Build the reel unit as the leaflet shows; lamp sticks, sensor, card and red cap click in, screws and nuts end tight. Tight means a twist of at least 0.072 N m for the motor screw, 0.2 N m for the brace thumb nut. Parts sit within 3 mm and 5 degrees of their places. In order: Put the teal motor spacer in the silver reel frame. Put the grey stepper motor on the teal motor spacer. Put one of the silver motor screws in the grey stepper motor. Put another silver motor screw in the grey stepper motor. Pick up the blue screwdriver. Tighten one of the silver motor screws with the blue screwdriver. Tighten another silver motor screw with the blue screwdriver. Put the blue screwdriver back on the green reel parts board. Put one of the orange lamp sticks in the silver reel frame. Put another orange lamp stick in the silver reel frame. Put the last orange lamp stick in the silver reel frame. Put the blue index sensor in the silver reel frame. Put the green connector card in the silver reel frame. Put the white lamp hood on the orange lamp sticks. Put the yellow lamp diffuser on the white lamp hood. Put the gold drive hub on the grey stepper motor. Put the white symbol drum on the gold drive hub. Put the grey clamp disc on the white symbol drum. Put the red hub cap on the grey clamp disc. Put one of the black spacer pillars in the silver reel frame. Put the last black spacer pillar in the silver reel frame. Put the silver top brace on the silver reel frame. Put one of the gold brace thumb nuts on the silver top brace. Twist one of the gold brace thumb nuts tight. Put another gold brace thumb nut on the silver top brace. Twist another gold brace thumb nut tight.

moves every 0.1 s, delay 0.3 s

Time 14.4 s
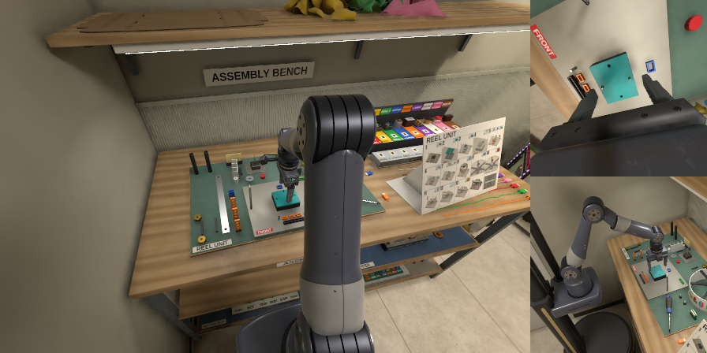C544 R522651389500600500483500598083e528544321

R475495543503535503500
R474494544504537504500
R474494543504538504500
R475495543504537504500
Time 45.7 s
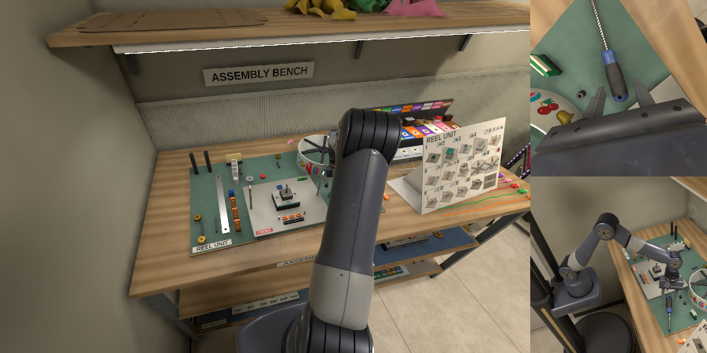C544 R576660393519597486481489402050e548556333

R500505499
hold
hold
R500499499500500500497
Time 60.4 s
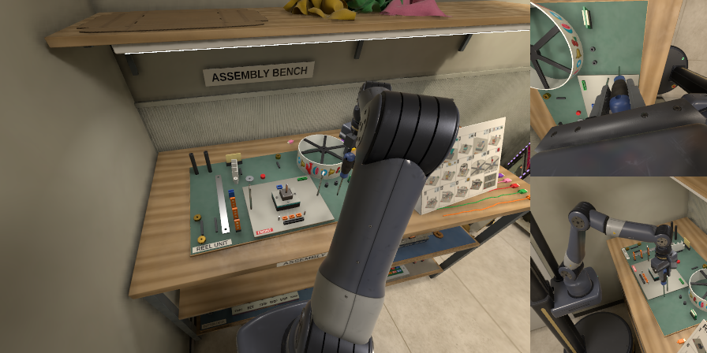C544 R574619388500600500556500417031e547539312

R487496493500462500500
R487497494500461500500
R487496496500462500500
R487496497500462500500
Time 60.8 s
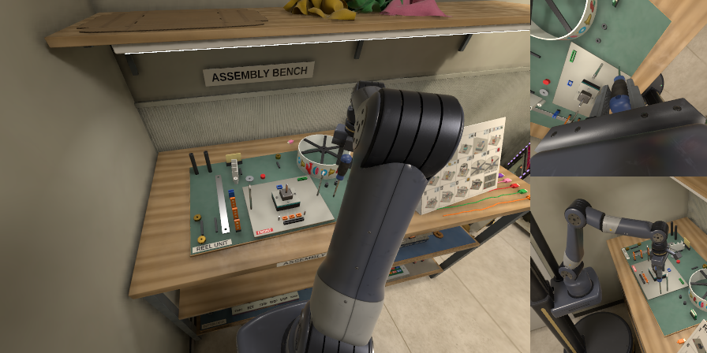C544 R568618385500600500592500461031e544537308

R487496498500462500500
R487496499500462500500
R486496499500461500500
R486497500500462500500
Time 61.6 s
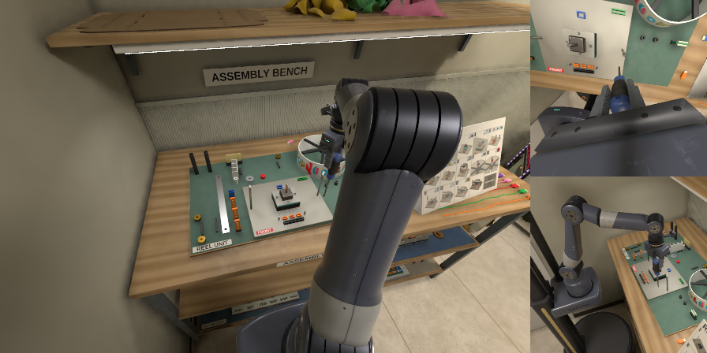C544 R557615384500600500578499563031e540535304

R486497505500462500500
R486496505500462499500
R486496505500462499500
R487497505499464500500
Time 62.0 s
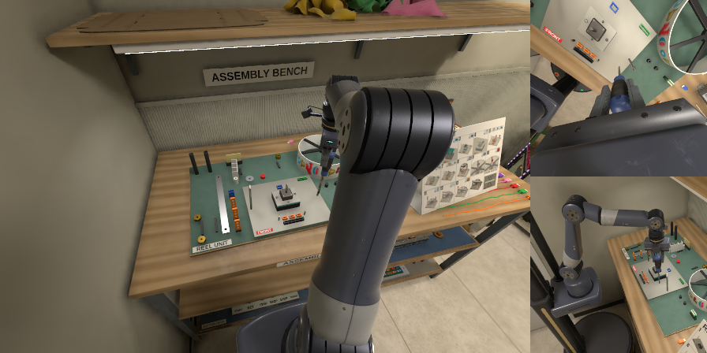C544 R551614386501600501525499597031e538535305

R489497504499468500500
R490497504500472500500
R492499502501476500500
R494502502500481500500
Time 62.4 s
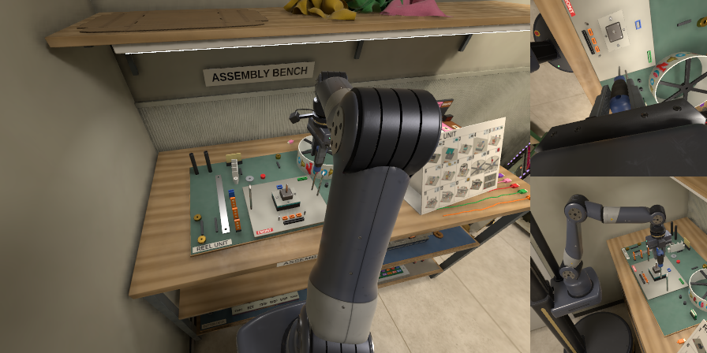C544 R545613389501600500471500596031e536535306

R496506501500488500500
R497509501500493500500
R499506499500496500500
R500502499
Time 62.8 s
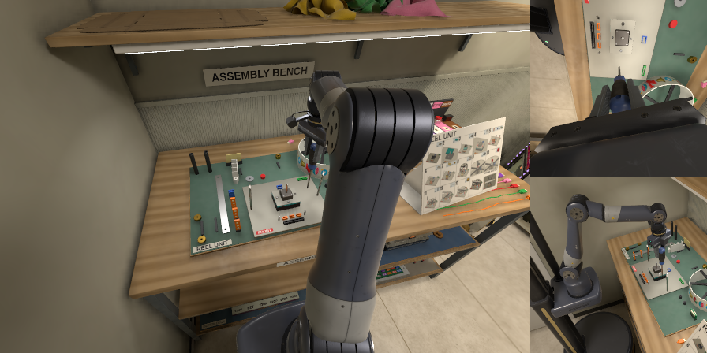C544 R542613390501600500441500581031e535536307

hold
hold
R492500497500498500500
R483501494500496500500
R479501493501496500500
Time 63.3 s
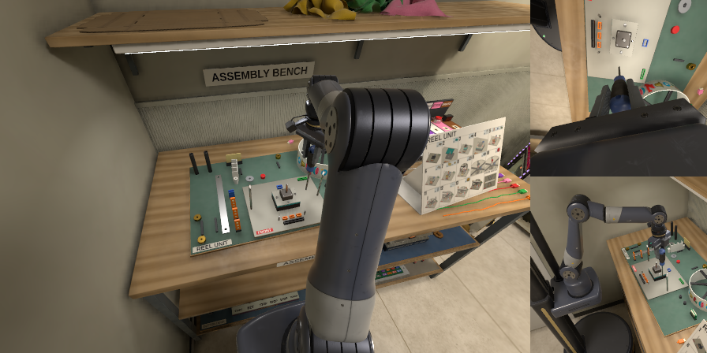C544 R541615390501600501437500578031e535536308

R480501493501496500500
R486503495500496500500
R491505497
R497505499
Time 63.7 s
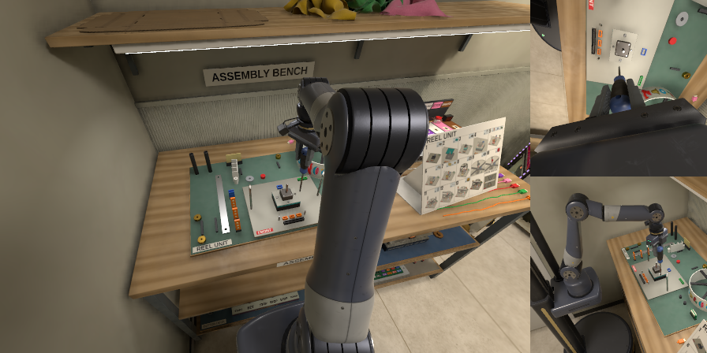C544 R534616388501600501433500575031e533535306

R500504499
hold
hold
hold
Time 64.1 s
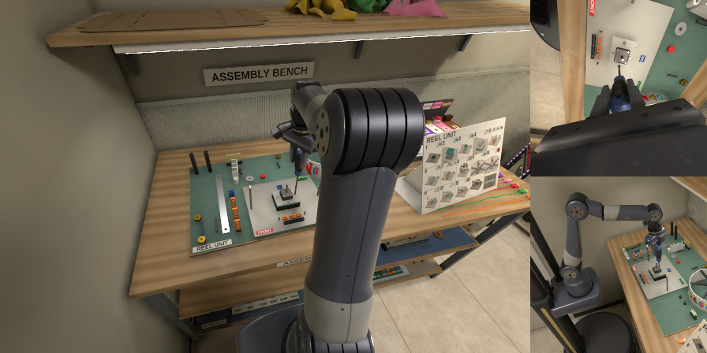C544 R531618387501600501431500573031e532535306

R500503501499524500500
R499504503499547500500
R499504504499556500500
R500504503500555500500
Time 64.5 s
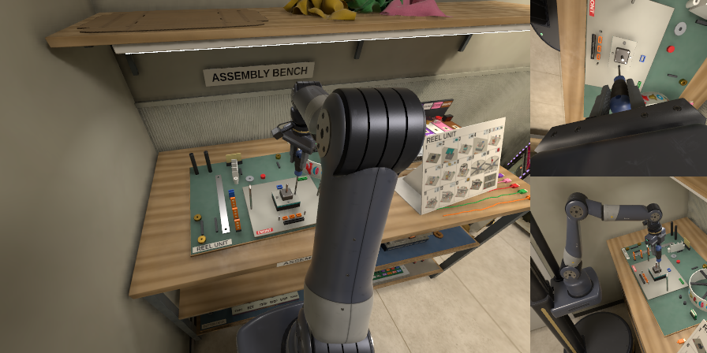C544 R531618387501600501434500575031e532535306

R500504502500542500500
R501504501500529500500
R501504501499521500500
R502504501499519500500
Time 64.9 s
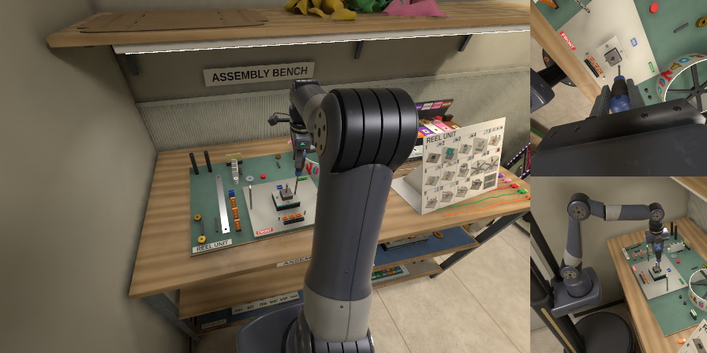C544 R530618389501600500499500600031e532536308

R502504501499519500500
R502504500500522500500
R502504501500535500500
R503504502500550500500
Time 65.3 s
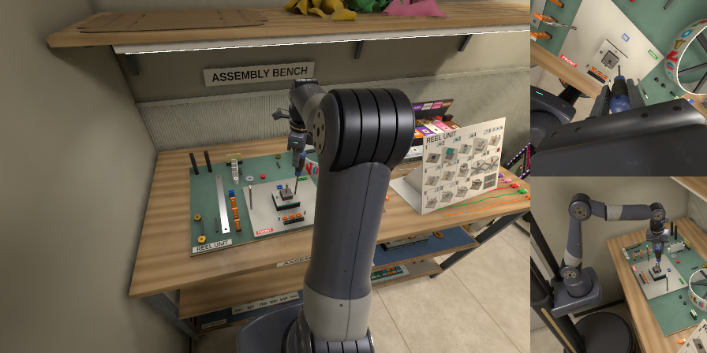C544 R530618390501600500538500593031e532536309

R505504502499557501500
R505504501499557501500
R505504500499558500500
R505504499499559500500
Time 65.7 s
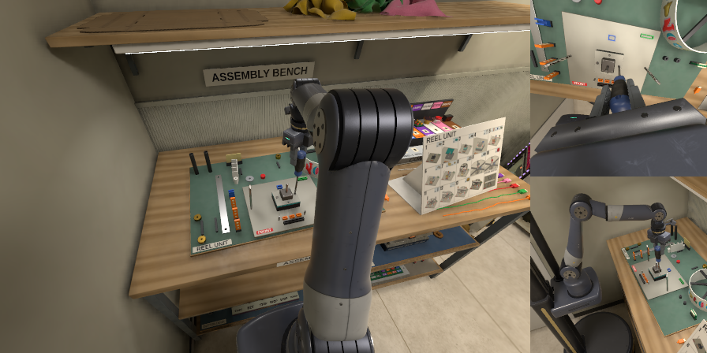C544 R531618391501600499583500556031e532537310

R505504498500558500500
R505504497500556500500
R503504497500541500500
R502504497500528500500
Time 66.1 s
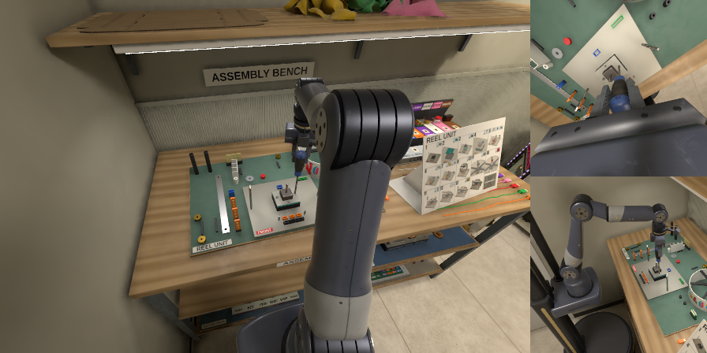C544 R533618391500600499597500474031e533537311

R501504498500521500500
R501504498499520501500
R501504498499519501500
R501504498500522500500
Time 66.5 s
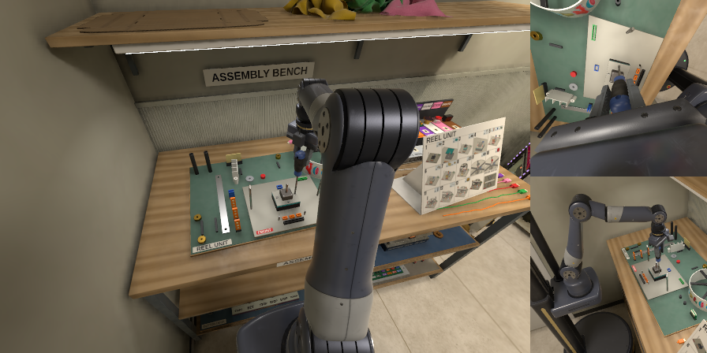C544 R534618390499600499571500430031e533537310

R501504496500535500500
R501504495500550501500
R501504495500558501500
R500504495499558501500
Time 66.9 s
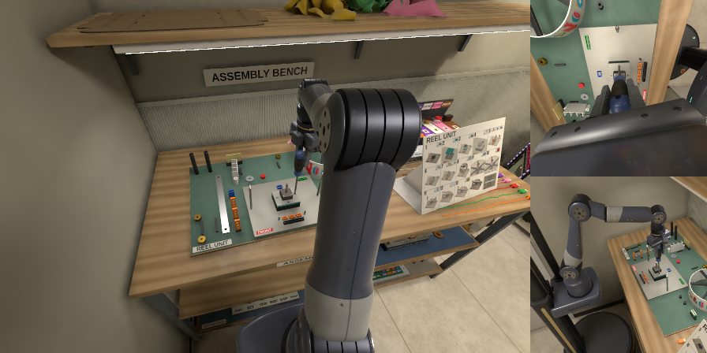C544 R535618390499600500542500409031e533536309

R499504495499559501500
R498504496500552500500
R498501498500530500500
R500498500500504500500
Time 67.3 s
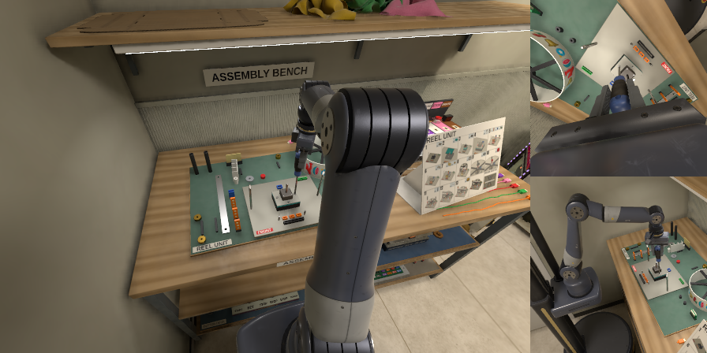C544 R535618388499600501461500408031e534536307

R502497501500475500500
R503498502500454500500
R502499503500446500500
R501499504500444500500
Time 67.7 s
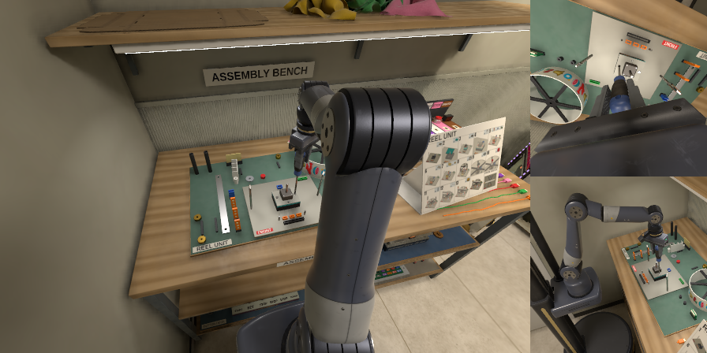C544 R534617387499600501437500423031e533535306

R500499504500444500500
R500499504500444500500
R499500503500443500500
R498500503500442500500
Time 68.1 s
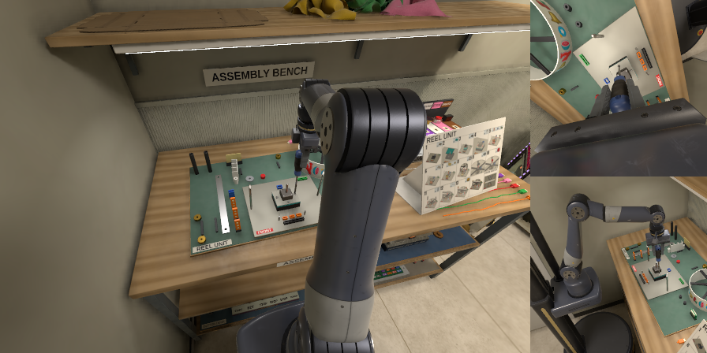C544 R535617389499600500501500400031e534536307

R496499502500444500500
R496499501500443500500
R496499500500444500500
R496499499500443500500
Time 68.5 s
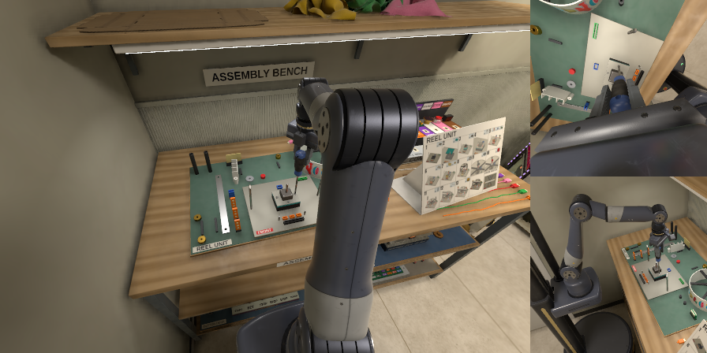C544 R534617391499600499582500443031e533537310

R496500499500443500500
R496500498500442500500
R496499497500443500500
R497499496500444500500
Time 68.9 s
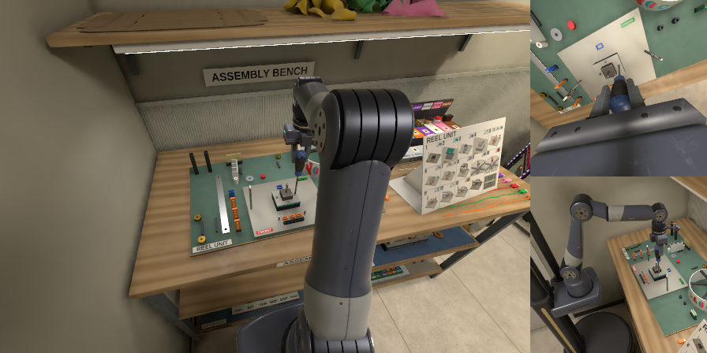C544 R532617391501600498597500523031e532537310

R498499495500443500500
R499499495500443500500
R500499495500444500500
R501499495500443500500
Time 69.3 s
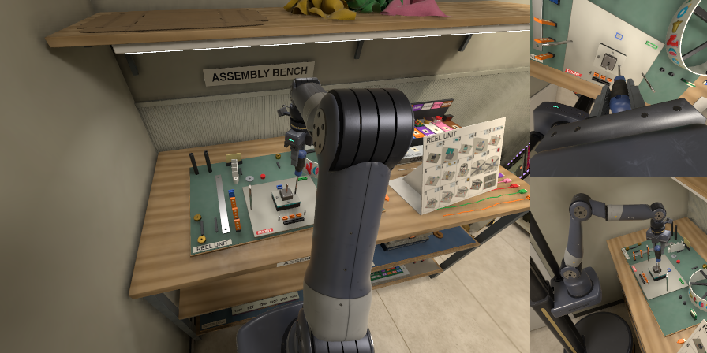C544 R531617390501600499557500582031e532537309

R502499495500444500500
R503500495500448500500
R502503497500467500500
R501505499500488500500
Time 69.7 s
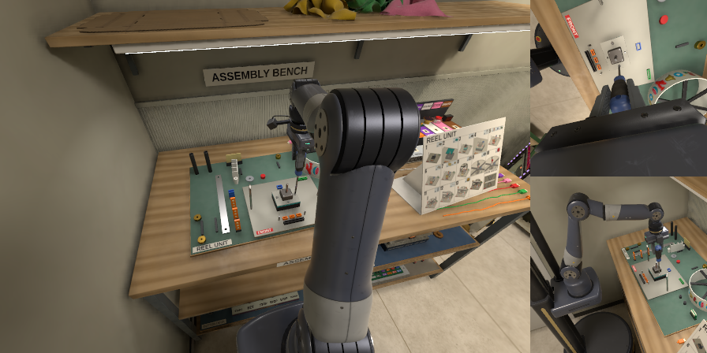C544 R530617388502600500475500597031e532536307

R501505499500498500500
hold
hold
hold
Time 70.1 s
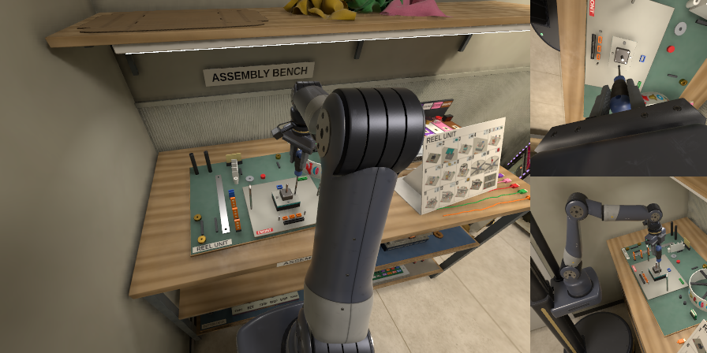C544 R531618387501600501431500573031e532535306

R500504499499497500500
R501503499499493500500
R501500499500493500500
R501498499500496500500
R500496499500500500500
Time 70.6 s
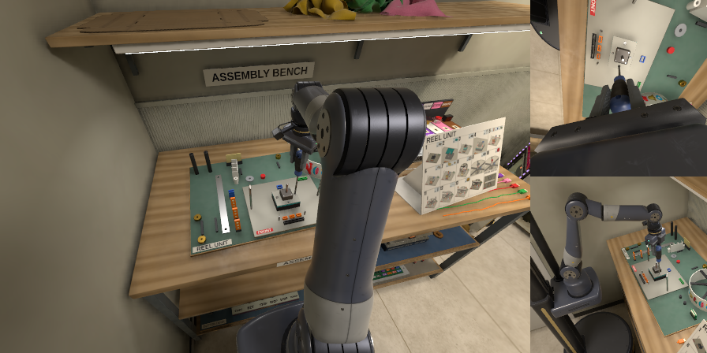C544 R531618387501600501429500570031e532535306

R500495500500504500500
R500496500500506500500
R500498500500507500500
hold
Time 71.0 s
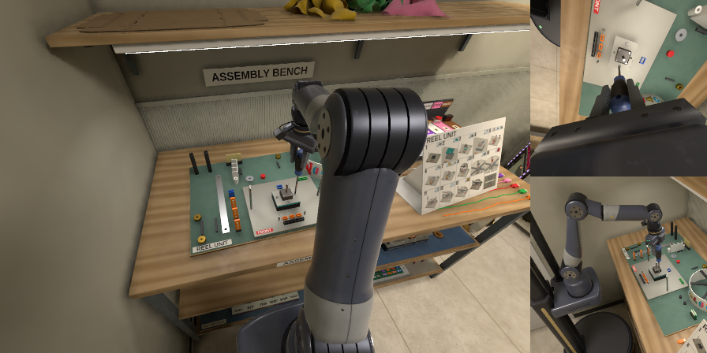C544 R531617387501600501425500567031e532535305

hold
hold
hold
hold
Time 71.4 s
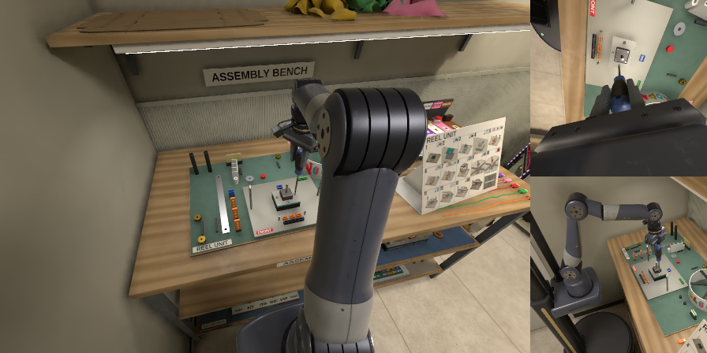C544 R531616387501600501431500572031e532535305

hold
hold
hold
R500499499
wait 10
R500498499
hold
hold
R501500500
hold
hold
R500500499
R500501499
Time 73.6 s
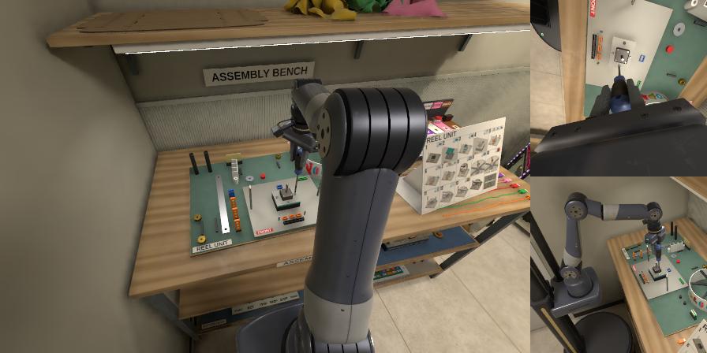C544 R531616387501600501431500572031e532535305

R500501499
R501501499
R501501499
R501501500
R500501500
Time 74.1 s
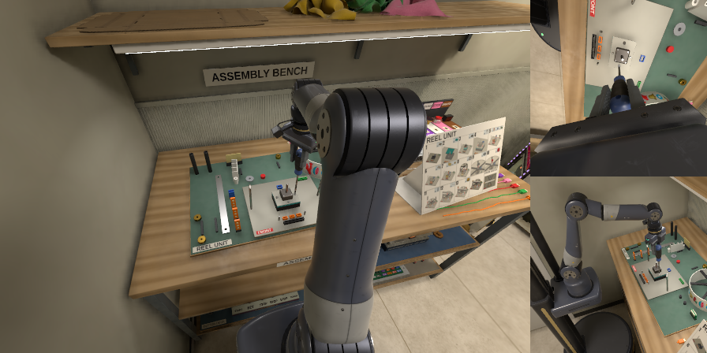C544 R531617387501600501431500572031e532535305

R500501499
R500501499
R500501499
hold
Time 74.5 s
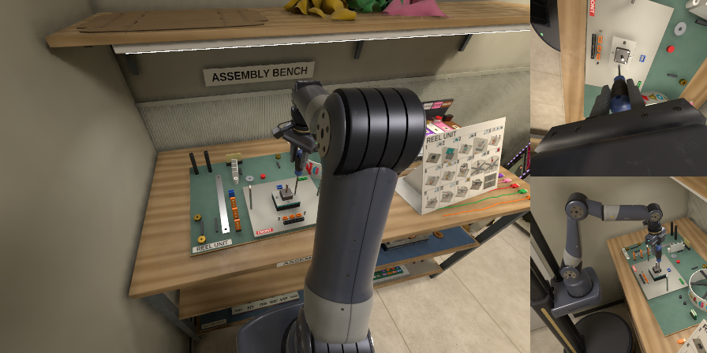C544 R531618387501600501431500572031e532535306

R501502499
hold
R501501500
hold
R500499499
